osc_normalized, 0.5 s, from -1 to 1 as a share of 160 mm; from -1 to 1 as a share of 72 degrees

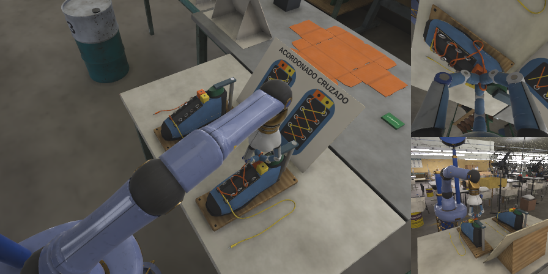R 639 29 173, 0 -1 -100, 100 6 0, 0, tips 0 -8 133, 7 4 133, -8 5 133. Base. Camera 279 -277 856, 31 53 -79, 86 -50 0

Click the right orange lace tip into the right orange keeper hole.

[0.005, 0.008, 0.065, 0.000, 0.000, 0.000, 0.93, 0.000, 0.019, -0.017, -0.025, -0.013, -0.031, 0.030, -0.013, -0.030, 0.000, 0.000, 0.000]
